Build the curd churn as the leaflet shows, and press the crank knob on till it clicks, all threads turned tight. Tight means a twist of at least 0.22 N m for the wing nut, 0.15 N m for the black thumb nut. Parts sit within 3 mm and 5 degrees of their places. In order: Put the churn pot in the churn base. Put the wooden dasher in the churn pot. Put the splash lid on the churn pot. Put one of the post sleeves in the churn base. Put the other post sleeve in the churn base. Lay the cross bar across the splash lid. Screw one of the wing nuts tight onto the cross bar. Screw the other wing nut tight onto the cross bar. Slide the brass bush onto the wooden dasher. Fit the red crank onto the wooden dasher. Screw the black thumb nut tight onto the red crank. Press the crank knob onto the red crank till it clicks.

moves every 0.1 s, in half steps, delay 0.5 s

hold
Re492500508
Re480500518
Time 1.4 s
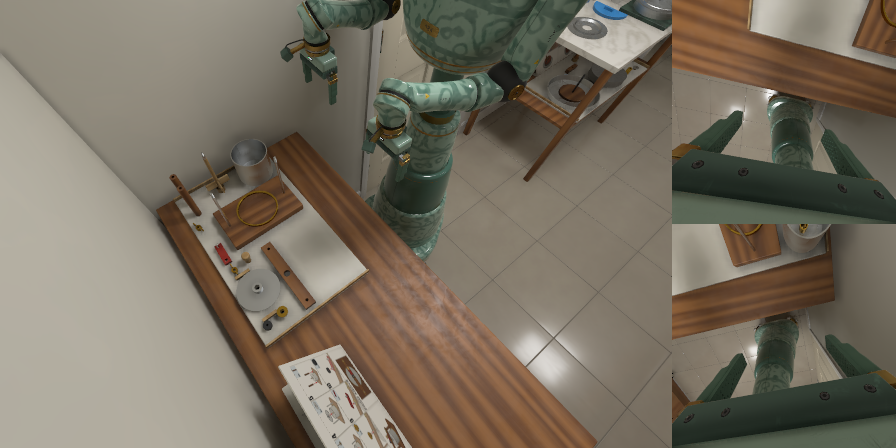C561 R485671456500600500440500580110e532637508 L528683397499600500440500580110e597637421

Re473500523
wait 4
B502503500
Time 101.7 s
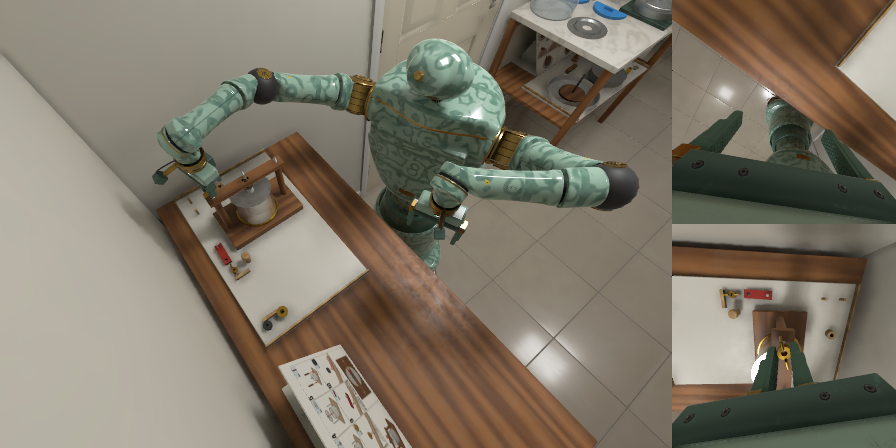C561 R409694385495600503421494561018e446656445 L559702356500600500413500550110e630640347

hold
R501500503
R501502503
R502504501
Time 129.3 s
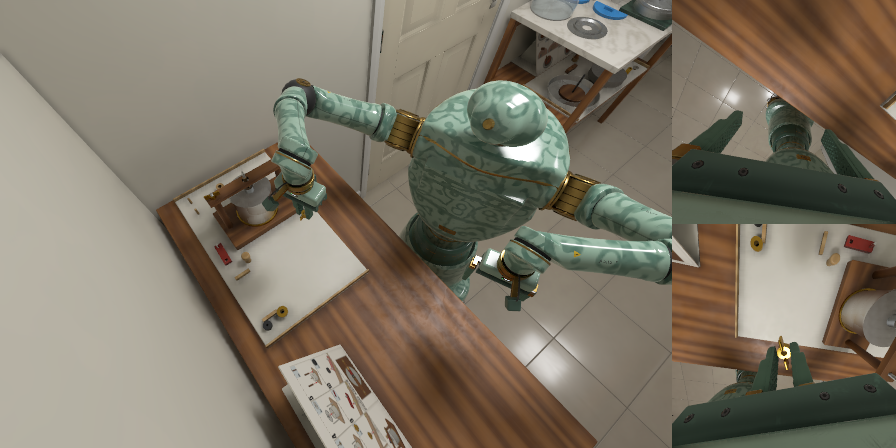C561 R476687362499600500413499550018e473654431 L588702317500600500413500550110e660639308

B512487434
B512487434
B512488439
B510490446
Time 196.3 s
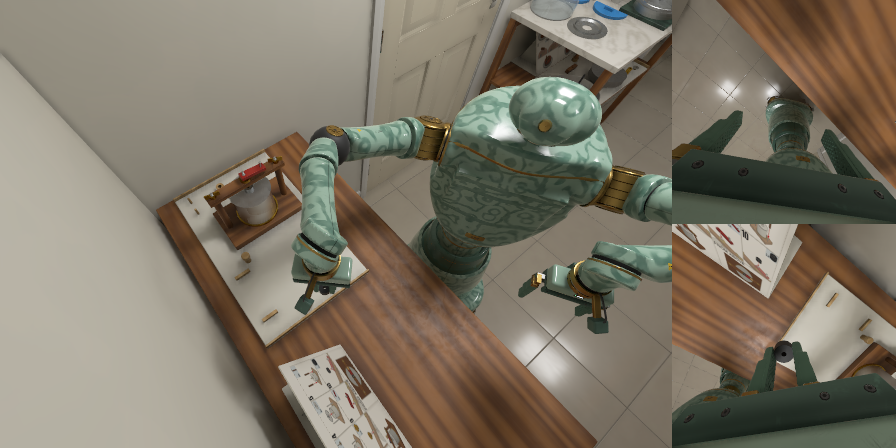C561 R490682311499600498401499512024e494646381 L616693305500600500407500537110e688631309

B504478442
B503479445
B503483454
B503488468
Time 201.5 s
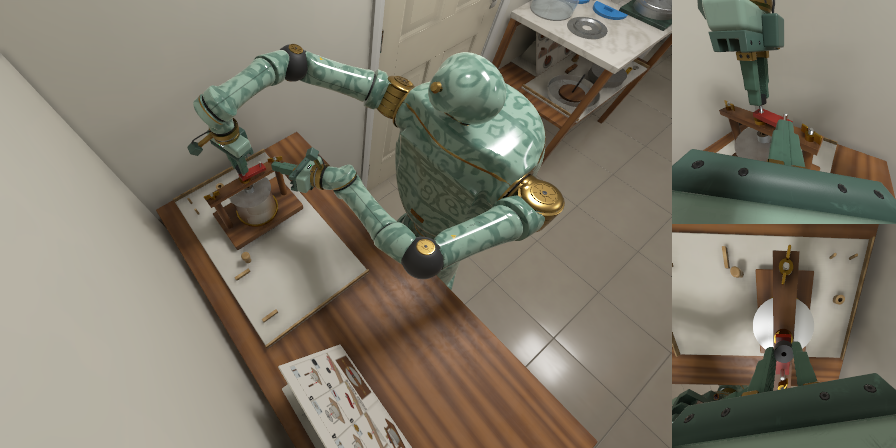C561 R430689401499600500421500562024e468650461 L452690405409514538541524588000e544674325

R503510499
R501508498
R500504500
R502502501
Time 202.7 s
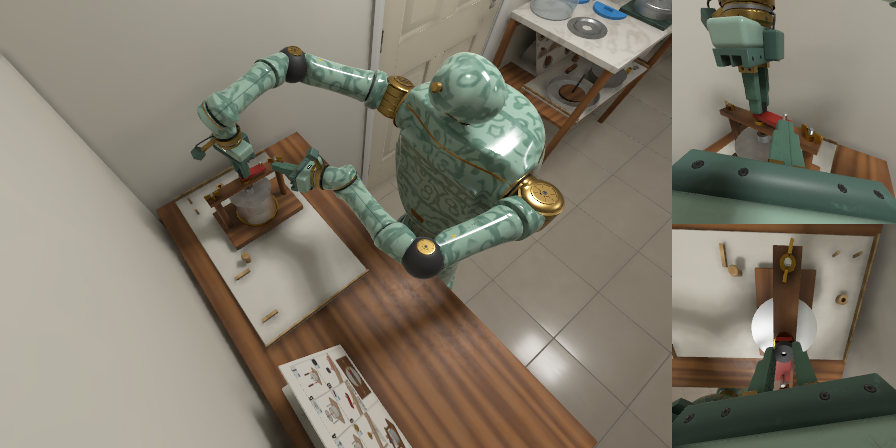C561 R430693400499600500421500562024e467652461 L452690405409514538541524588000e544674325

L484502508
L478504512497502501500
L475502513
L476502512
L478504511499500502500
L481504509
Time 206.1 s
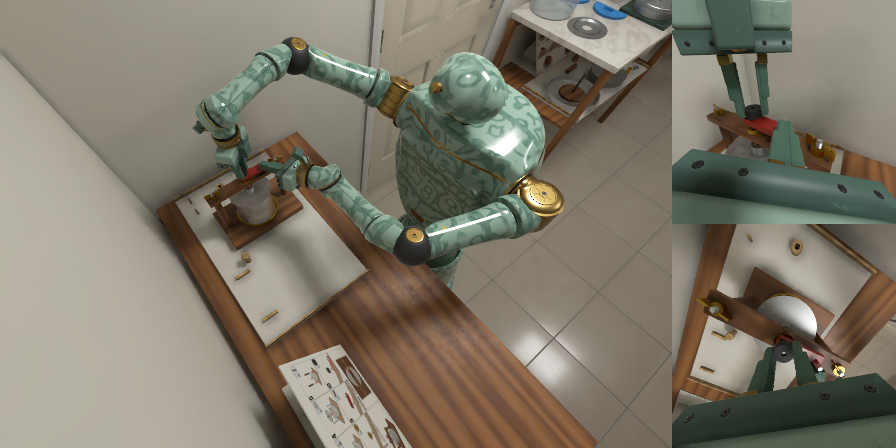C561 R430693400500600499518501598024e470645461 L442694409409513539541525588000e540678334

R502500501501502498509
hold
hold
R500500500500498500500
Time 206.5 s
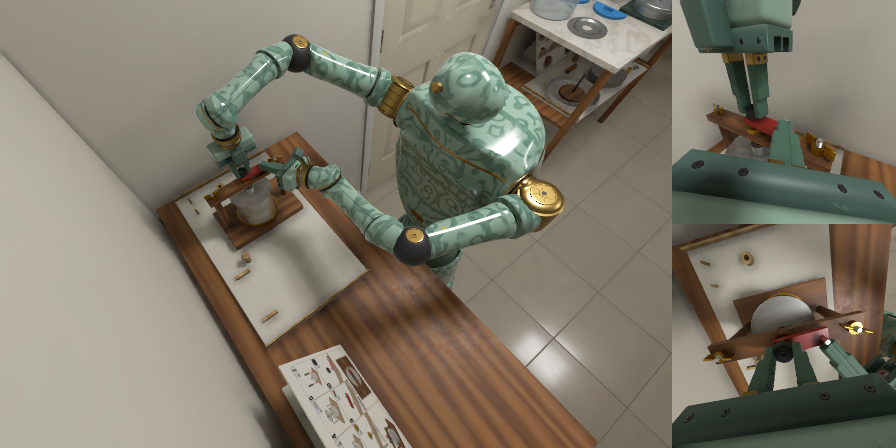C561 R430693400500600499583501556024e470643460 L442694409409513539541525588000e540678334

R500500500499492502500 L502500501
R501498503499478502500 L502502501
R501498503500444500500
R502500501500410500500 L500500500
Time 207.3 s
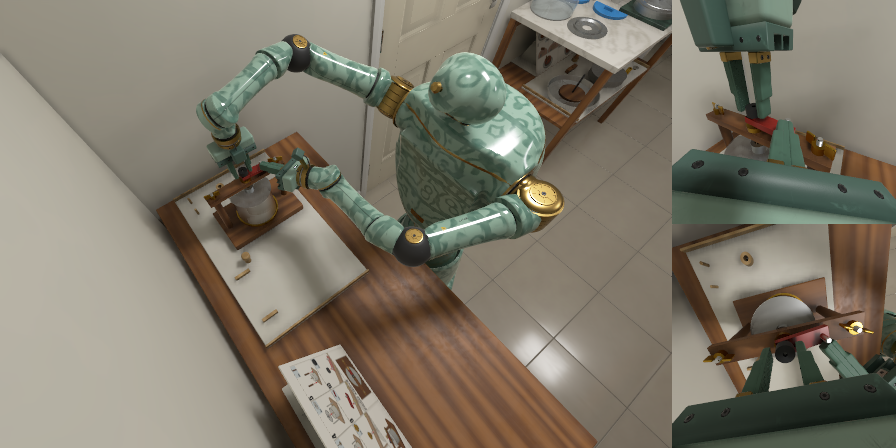C561 R430693401500600499576501565033e470643461 L442695409409513539541525588000e540678334

R502500501500394500500
R500500500502392501500 L500500500
R500500500500394500500
R500500500500394500500
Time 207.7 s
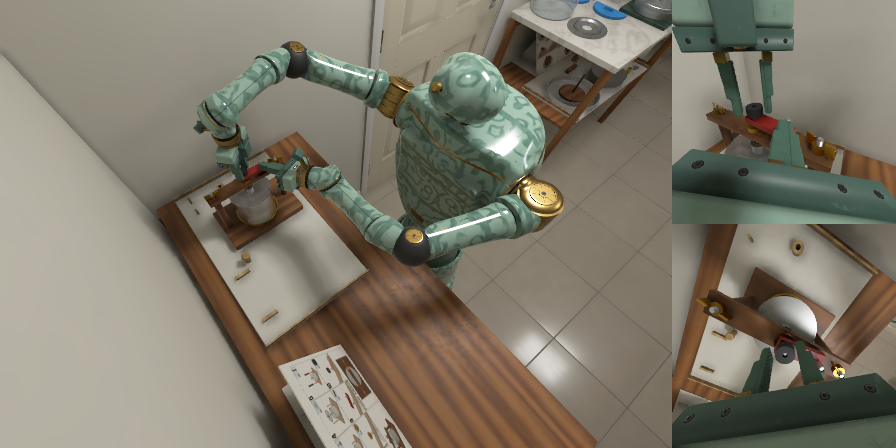C561 R430693401500600499507501600033e468649462 L442695409409513539541525588000e540678334

R500500500499394502500
R502500501499392502500
R502500501500394500500
R500498500502394501500
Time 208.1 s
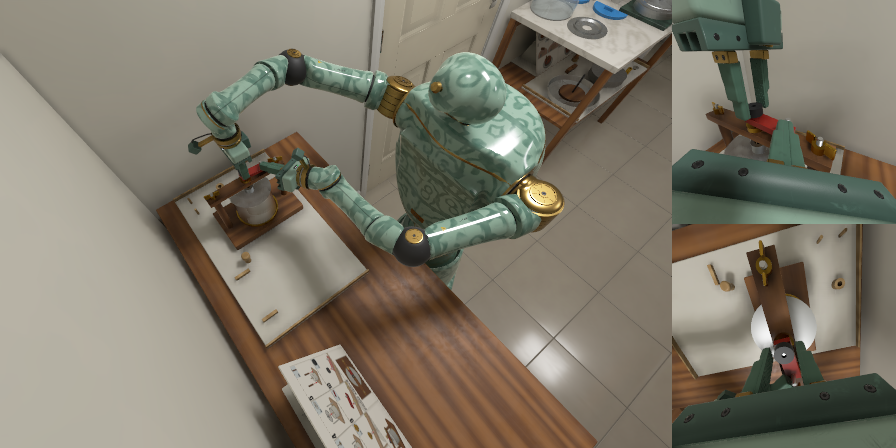C561 R430693401500600499431501573033e466654461 L442695409409513539541525588000e540679334

R501498498500394500500
R503500499500392500500e498514495 L502502501
R502500501499394502500e499504502
R502498501499394502500e499502502 L502500501
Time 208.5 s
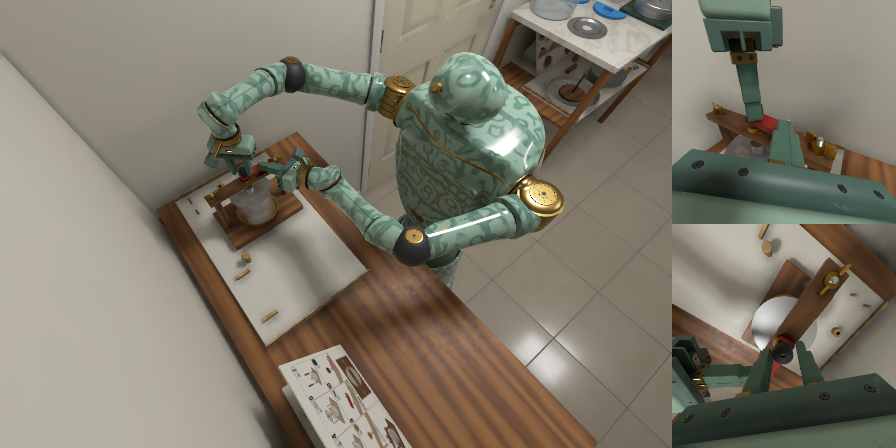C561 R430693401500600499400500499033e465660461 L442695409409513539541525588000e540679334

R500500500500392500500e500502500 L500500500
R500500500500392500500e500498500
R500498500499394502500e500500500
R502498501499392502500e501496503
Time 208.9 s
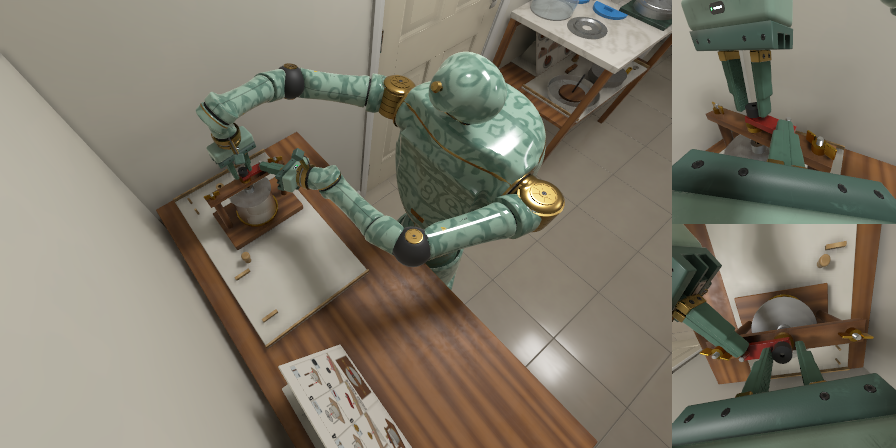C561 R430693401500600499426500433033e464664459 L442695409409513539541525588000e540679334

R502500501500394500500
R502500501500400500500e500504500
R500500500500438500500 L500502500
R500498500500480500467
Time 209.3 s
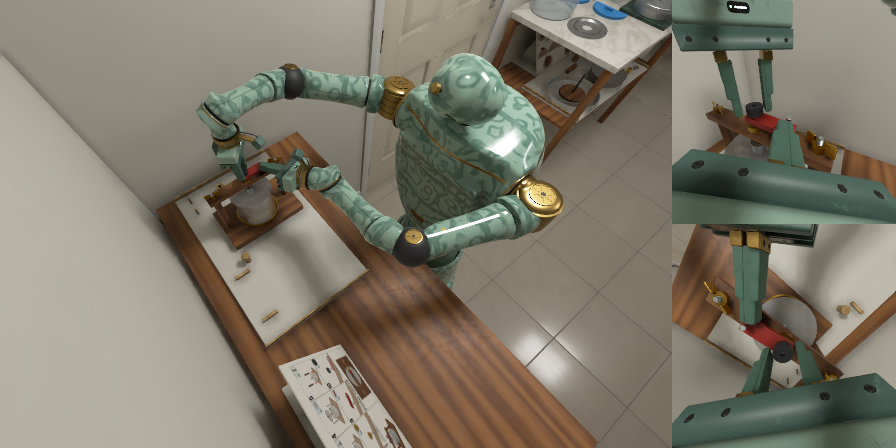C561 R430693401500600499509499400033e464664459 L442695409409513539541525588000e540679334

hold
hold
hold
hold
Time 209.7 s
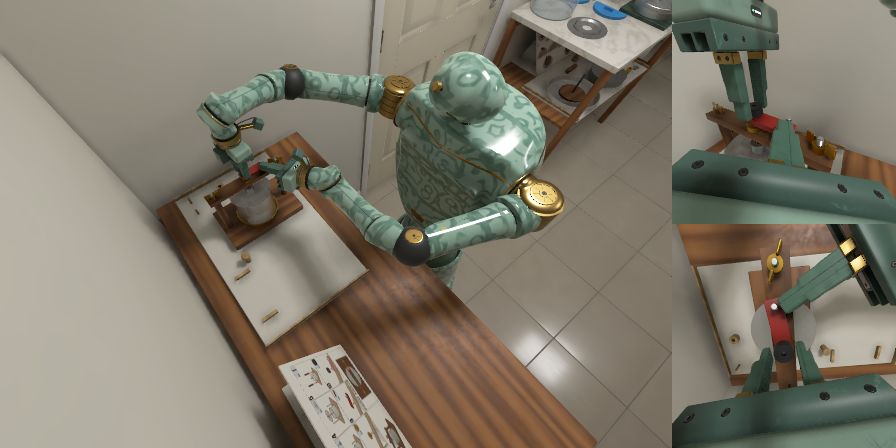C561 R430693401500600499571499430033e464665459 L442695409409513539541525588000e540679334

hold
R500498500500548500500
R502498501500596500500
R502498501500612500500
R502498501500612500500
R499498502500612500500
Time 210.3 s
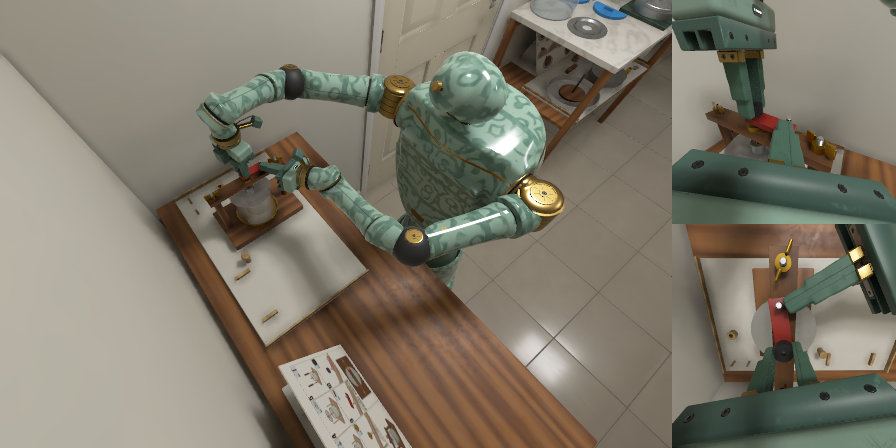C561 R430693401500600499577499436024e464664459 L442695409409513539541525588000e540679334

R500498500500612500500
R500498500501610498500
R502498501501610498500
R502500501501612498500
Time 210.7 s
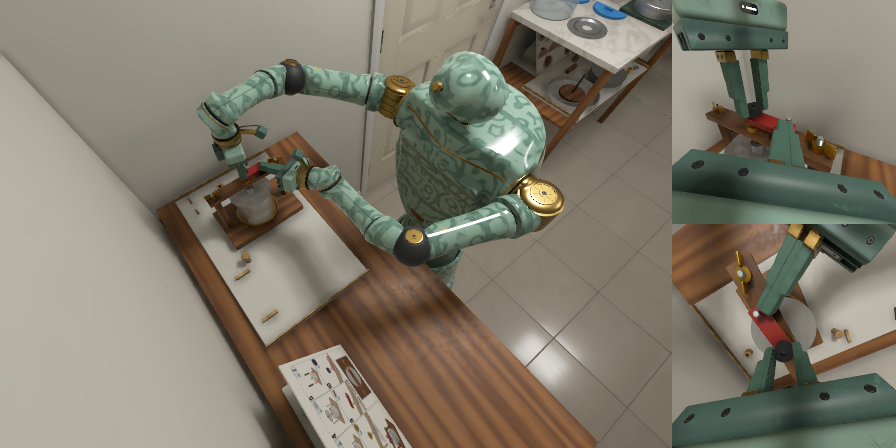C561 R430693400500600499529499404024e465660461 L442695409409513539541525588000e540679334

R502500501501612498500
R502498501501612498500
R500498500501612498500e511468494
R501500498501612498500
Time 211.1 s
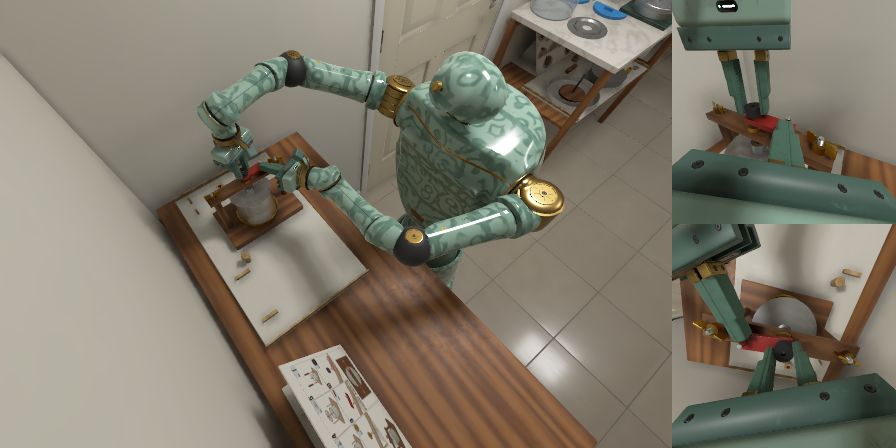C561 R430693401500600498446498416024e466655462 L442695409409513539541525588000e540679334

R500500500501612498500e507482494
R500500500500612500500e503494499
R500500500500614500500e501498498
R500500500500612500500e501498498
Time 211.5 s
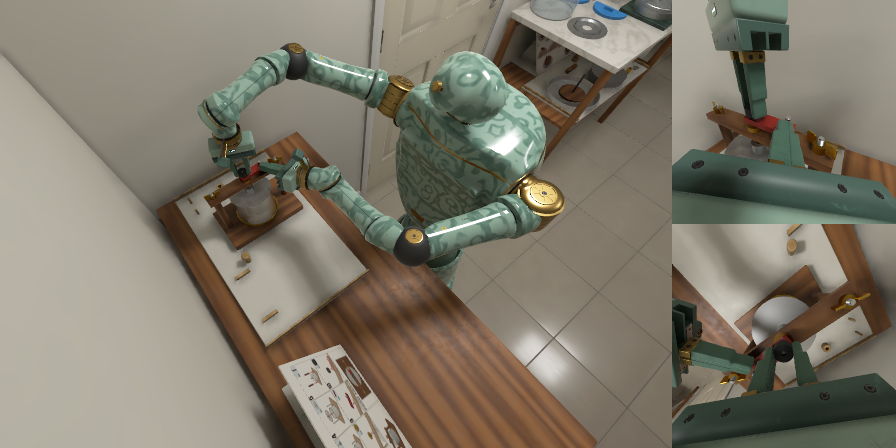C561 R430693401499600498401499486024e468650462 L442695409409513539541525588000e540679334

R500500500500612500500e500500500
R500500500500612500500e499500497
R499500502500612500500e498504499
R499500502500612500500e500500500 L502502501
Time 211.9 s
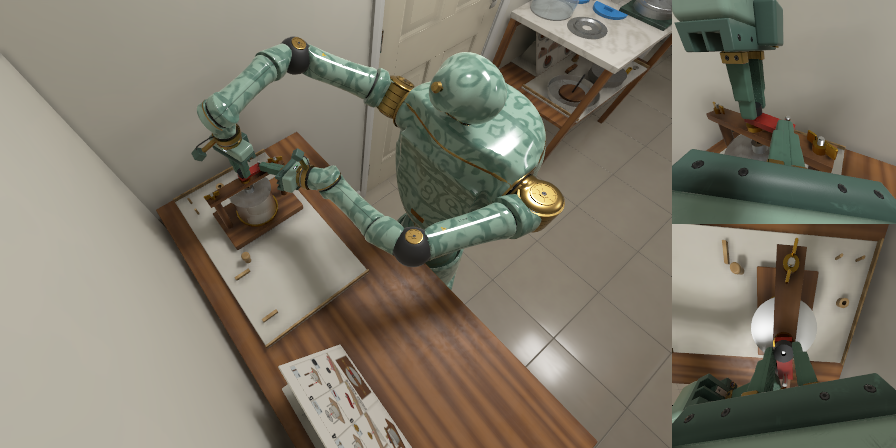C561 R430693401499600499425500566024e469645461 L442695409409513539541526588000e540679334

R500500500501604498500e501500498
R502500501501564498500 L502500501
R502500501500522500510
R502500501500502500509
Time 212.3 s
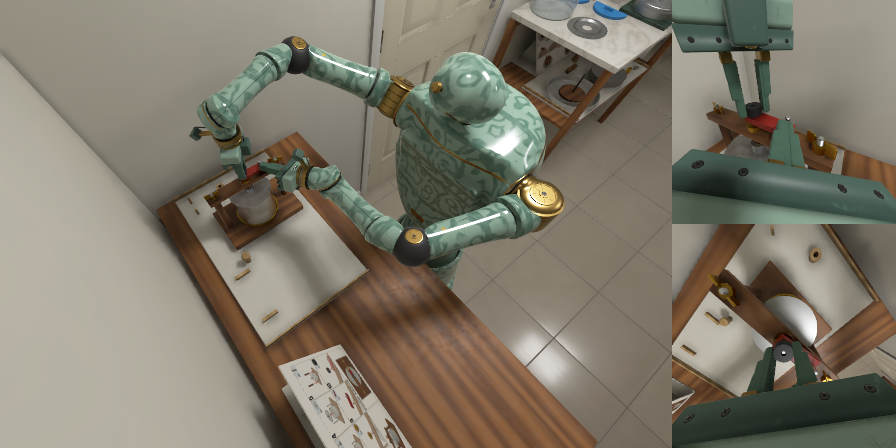C561 R430693401499600499502501600024e470645461 L442695409409513539541525588000e540679334

hold
R500498500501500498500
hold
R500498500500492500500
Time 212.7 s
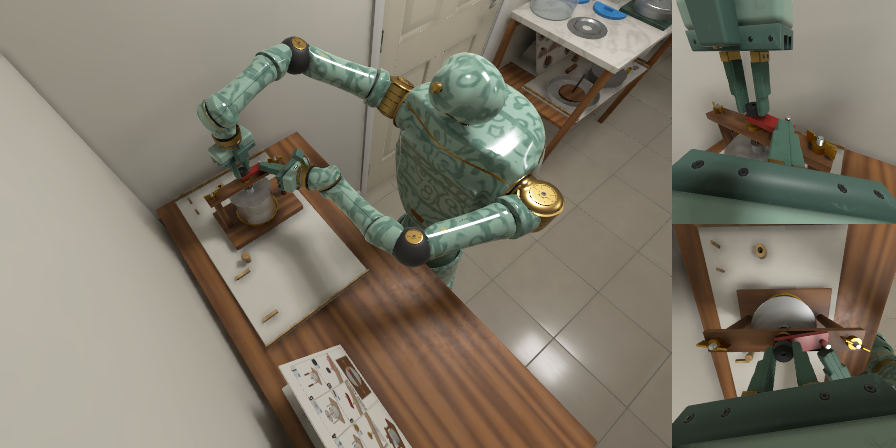C561 R430693401499600499567501575024e470645461 L442695409409513539541525588000e540679334

R502498501500478500500
R502500501500442500500
R500500500500408500500
R500498500499394502500
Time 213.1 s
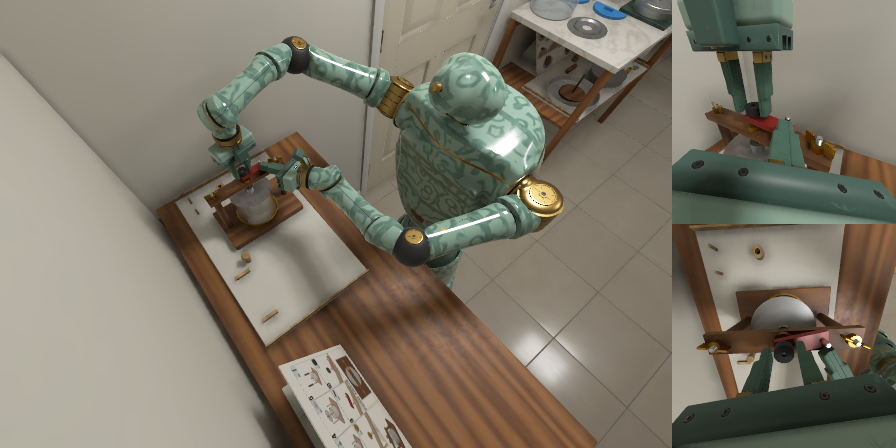C561 R430694401499600499568501574033e470645461 L442695409409513539541525588000e540679334

R500498500499392502500
R500500500500392500500
R500500500502392501500
R500500500502392501500
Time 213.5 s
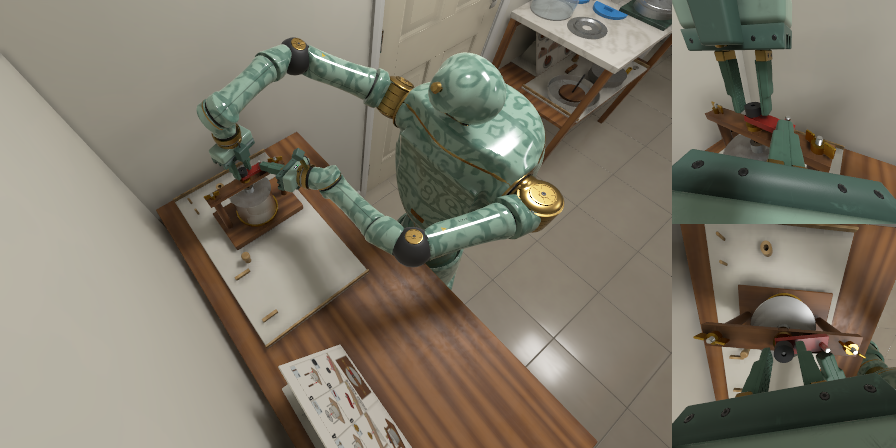C561 R430693401500600499550501587033e469647461 L442695409409513539541525587000e540679334

R502500501500390500500
R502500501500390500500
R500500500500392500500
R500500500500392500500
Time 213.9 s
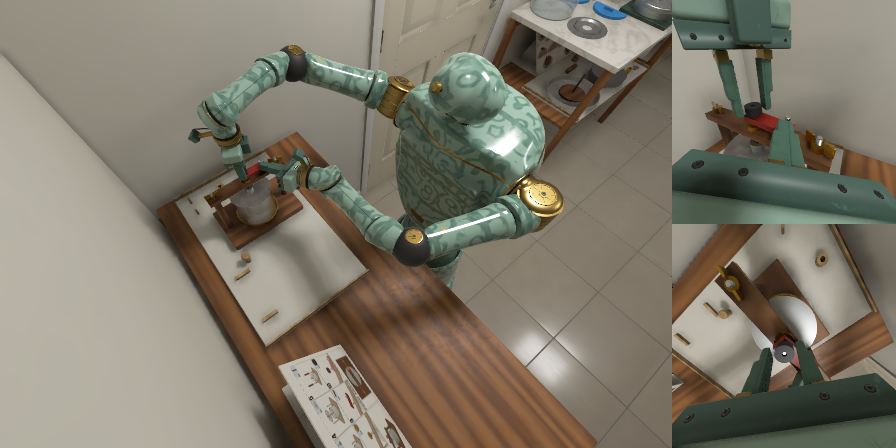C561 R430693401500600499480501598033e467652462 L442695409409513539541525588000e540679334

R500500500499392502500
R500500500499394502500 L500502500
R500500500502392501500
R500500500502392501500e501504498 L498500499
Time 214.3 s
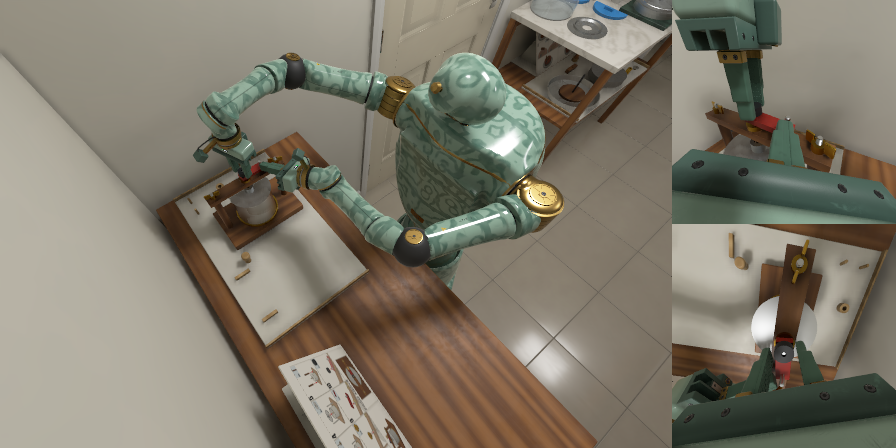C561 R430693401500600499409500541033e465658461 L442695409409513539541525588000e540679334

R502500501500392500500
R502498501499392502500e499500502
R501500498499392502500e501494503
R500498500500392500500
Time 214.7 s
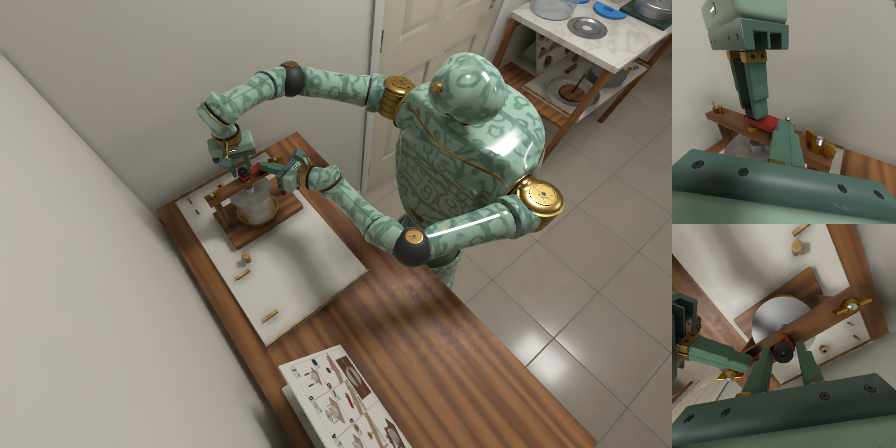C561 R430693401500600498408499460033e464663460 L442695409409513539541525587000e540679334

R502498501500390500500e500498500 L501500498
R500500500500390500500e500498500
R500498500499392502500e498502499
R500500500499392502500e499502502
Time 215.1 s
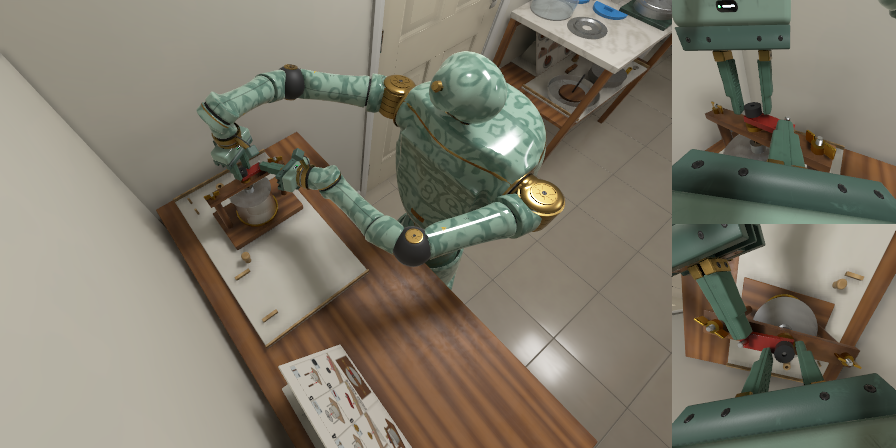C561 R430693401500600499468499405033e464665460 L442695409409513539541525587000e540679334

R499500502500400500500e501496503
R500498500500438500500
R501498498500478500467
hold
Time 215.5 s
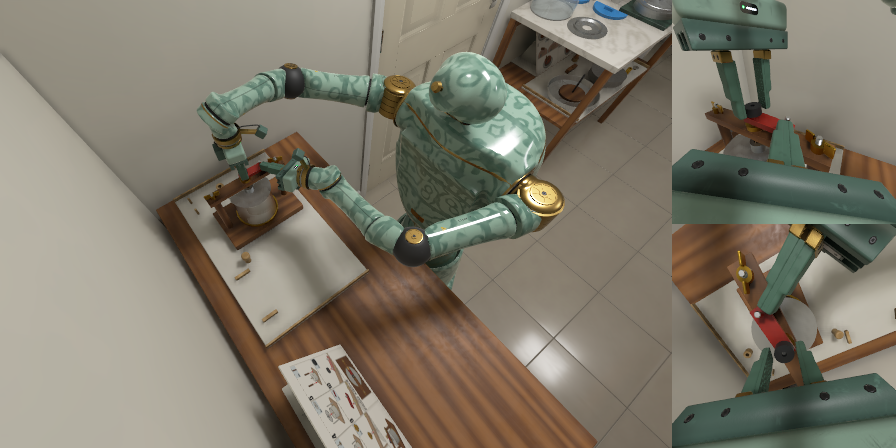C561 R430693401500600499550499413033e464664459 L442695409409513539541525587000e540679334

hold
hold
R502500501
hold
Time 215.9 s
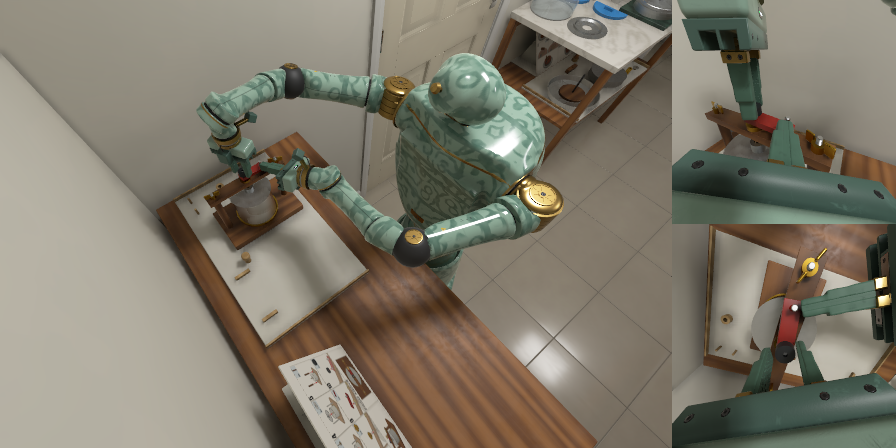C561 R430693401500600499593500464033e464664460 L442695409409513539541525588000e540679334

hold
R500500500500548500500
R500500500500596500500
R500500500500610500500
R501500503501610498500
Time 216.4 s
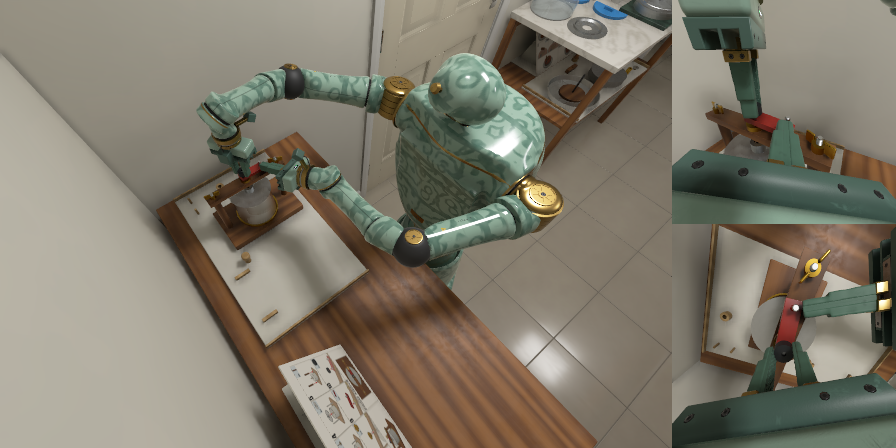C561 R430693401500600499594500465024e464664460 L442695409409513539541525587000e540679334

R501500503501608498500
R500500500500610500500
R500500500500612500500
R502500501501610498500e511468505
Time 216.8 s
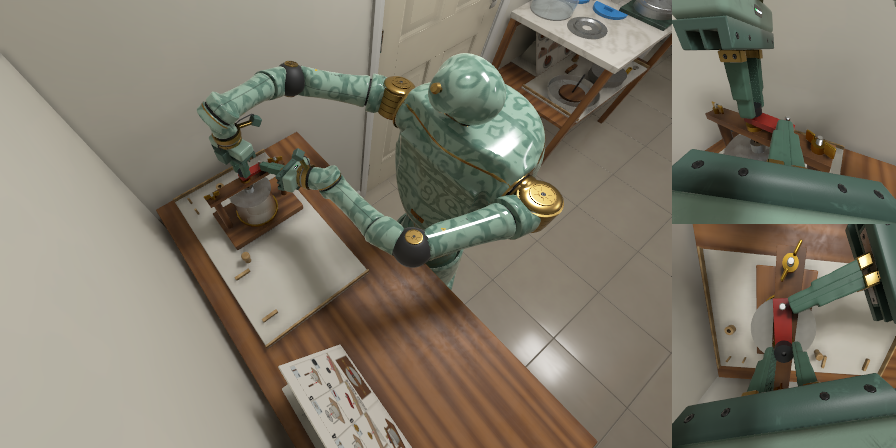C561 R430693401499600499576500434024e464662460 L442695409409513539541525587000e540679334

R502500501501608498500
R502500501501610498500
R500500500501612498500
R500500500501610498500
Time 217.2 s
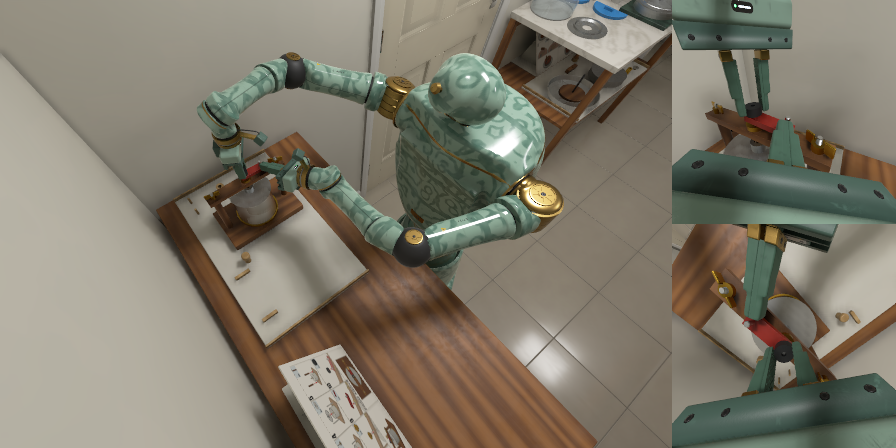C561 R430693401499600498501498400024e466656462 L442695409409513539541525587000e540679334

R502500501501610498500
R502500501501610498500
R500500500501610498500e502492494
R501500498501612498500e498506499 L498500499
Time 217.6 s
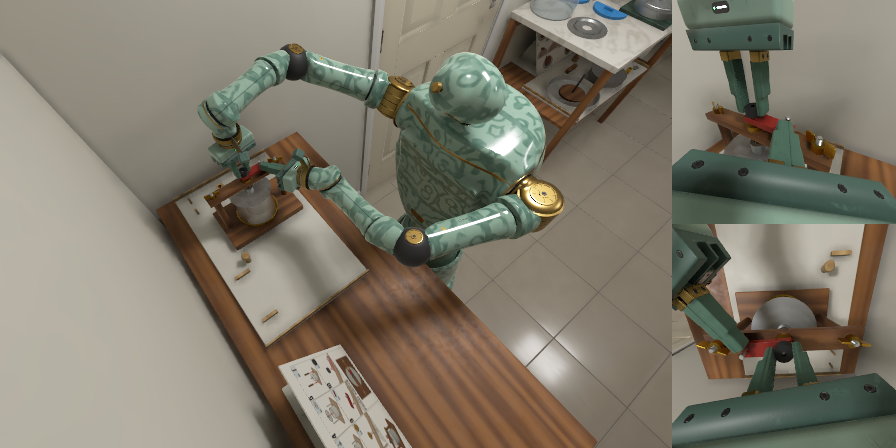C561 R430693401499600498426498433024e468650462 L442695409409513539541525587000e540679334

R500502500500610500500
R500500500500612500500e502498501
R500500500500612500500e497506501
R500502500500610500500e498506504
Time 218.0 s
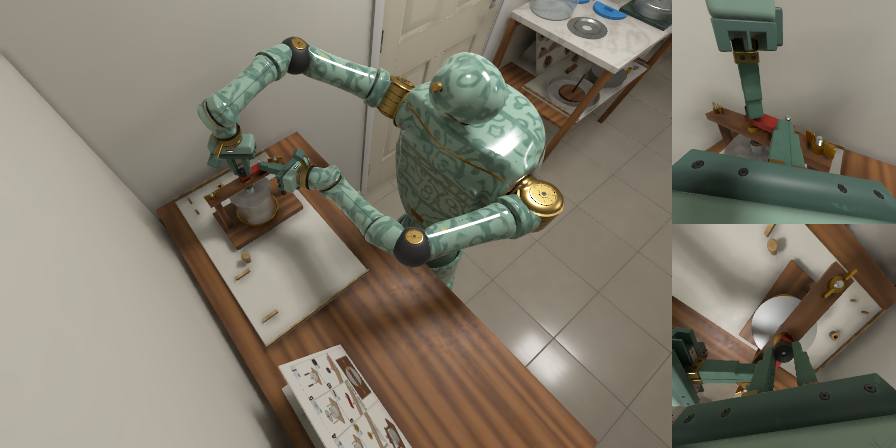C561 R430693401499600499401499512024e470645462 L442695409409513539541525588000e540679334

R500502500500612500500 L499500502
R500500500500612500500e503494499
R500502500500610500500e496508500
R500502500500602500500
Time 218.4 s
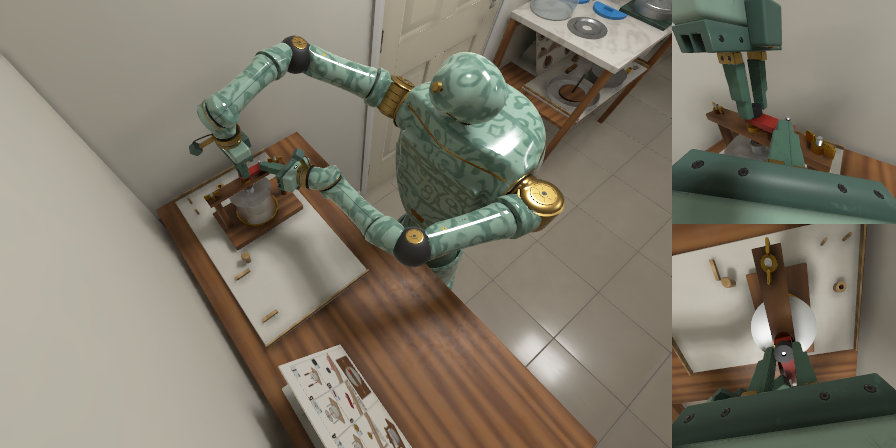C561 R430693401500600499435500576024e470645461 L442695409409513539541525587000e540679334

R500500500500564500500
R500500500500522500510
R500500500500504500509
R499500502
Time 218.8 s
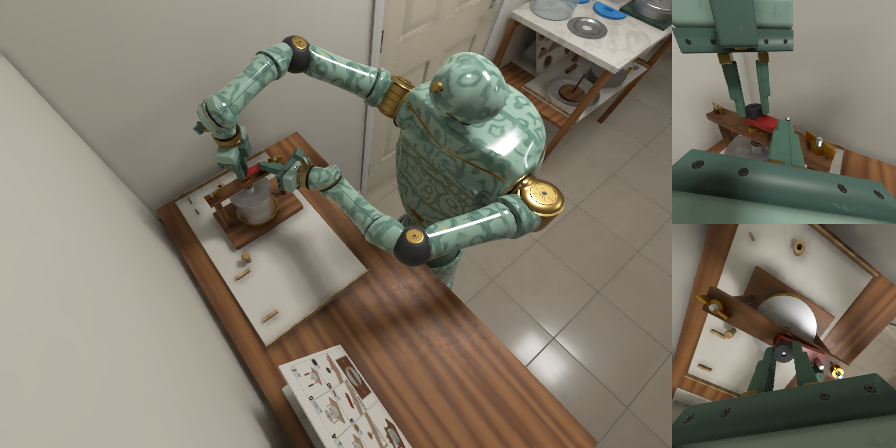C561 R430693401500600499525501597024e470645461 L442695409409513539541525588000e540679334

hold
R500500500500498500500
R500500500500492500500
R500498500500478500500
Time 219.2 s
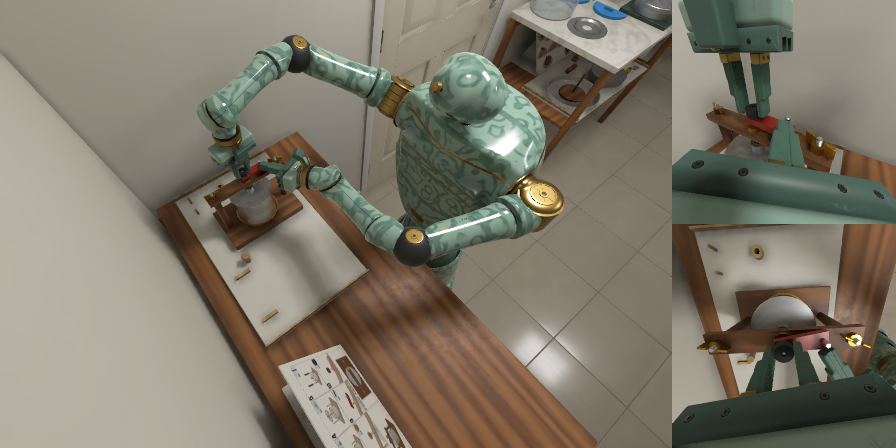C561 R430693401500600499568501573034e470644461 L442695409409513539541525588000e540679334

R500498500500444500500
R500500500500410500500
R502500501500394500500
R500500500500392500500
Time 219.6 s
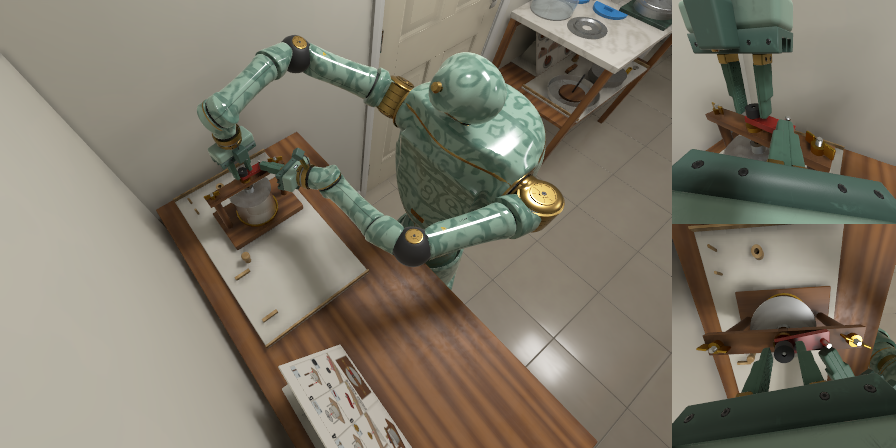C561 R430694401500600499568501573033e470644461 L442695409409513539541525588000e540679334

R500500500500392500500
R500500500499394502500
R500500500499392502500
R502500501502392501500
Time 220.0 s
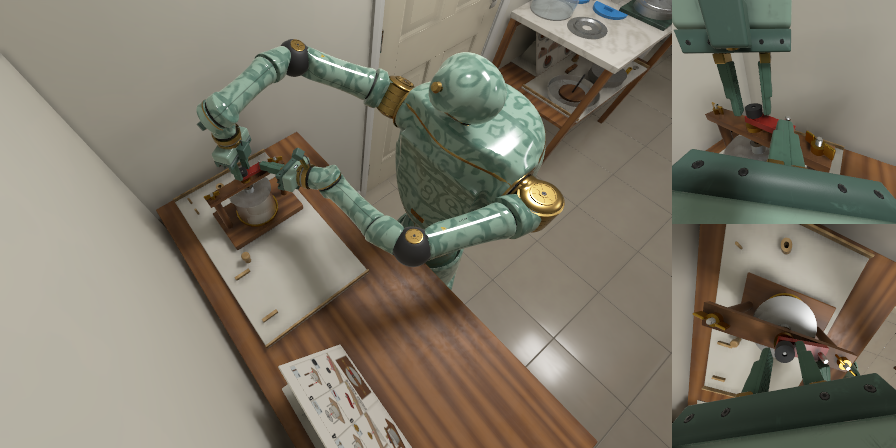C561 R430694401500600499523501597033e469647461 L442695409409513539541525588000e540679334

R502500501502392501500
R500500500500392500500
R500500500500392500500
R500500500499392502500
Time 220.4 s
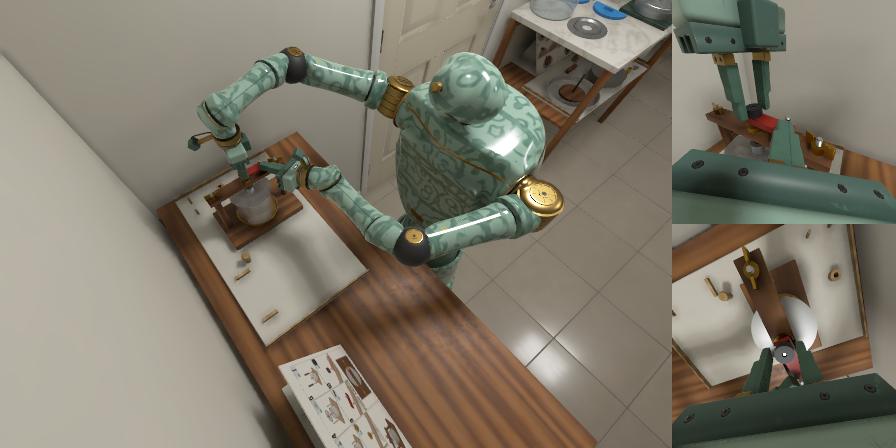C561 R430693401500600498452501588033e467653462 L442695409409513539541525588000e540679334

R501500498499392502500
R500500500502394501500
R500500500502392501500e497516492
R500500500500392500500e499504497
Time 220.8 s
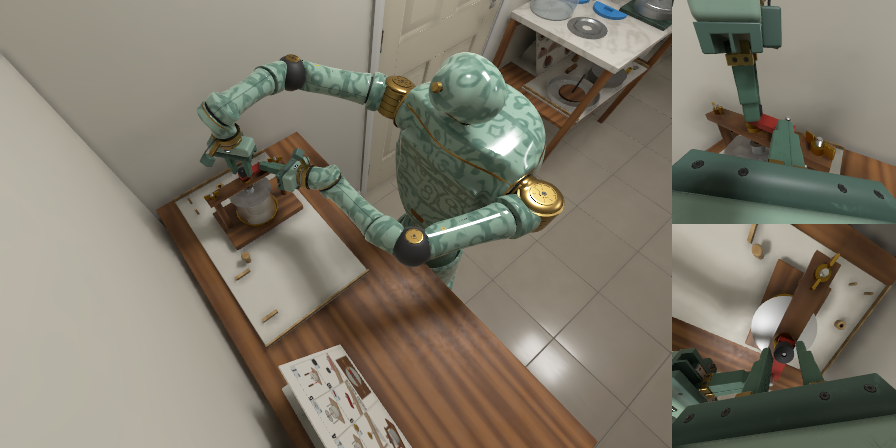C561 R430693401500600499403500523033e465658461 L442695409409513539541525588000e540679334

R502500501500392500500e500500500
R502498501499394502500e500498504
R501500498499394502500 L500500500
R500500500500392500500e499502497
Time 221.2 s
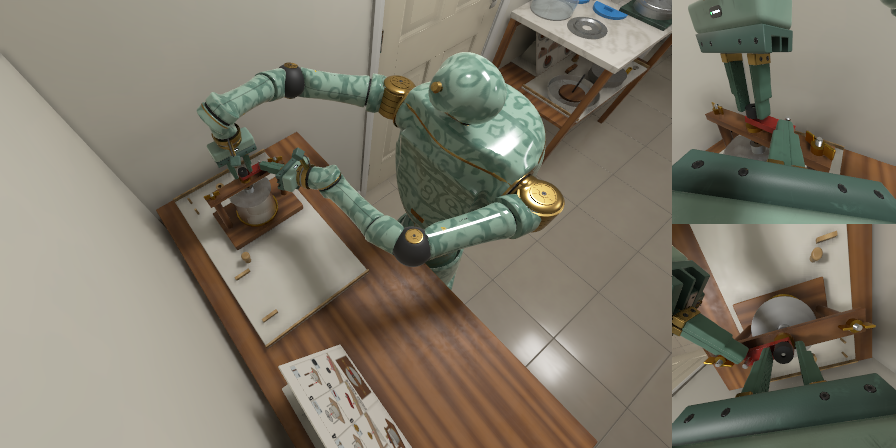C561 R430694401500600499424499436033e464664460 L442695409409513539541525588000e540679334

R500498500500392500500e502494501
R502498501499392502500e501496503
R502500501499392502500e498500499
R500500500500400500500e500496500
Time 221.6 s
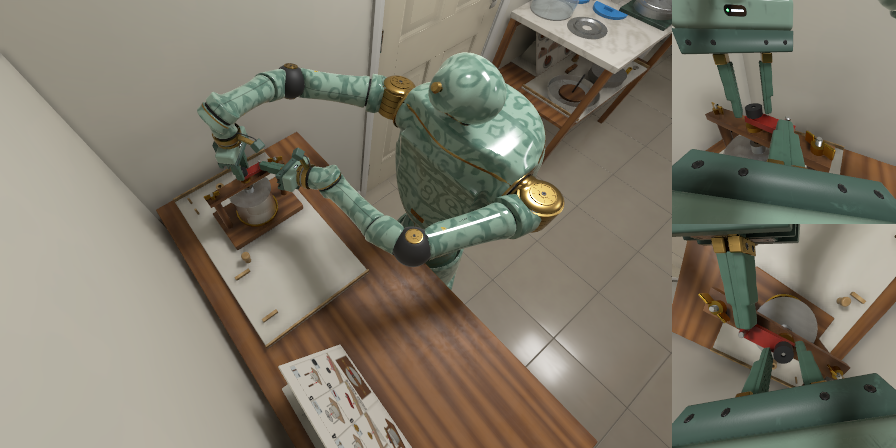C561 R430694401499600499496499400033e464664460 L442695409409513539541525588000e540679334

R500498500500438500500
R500498500500478500467
R500500500500498500500
hold
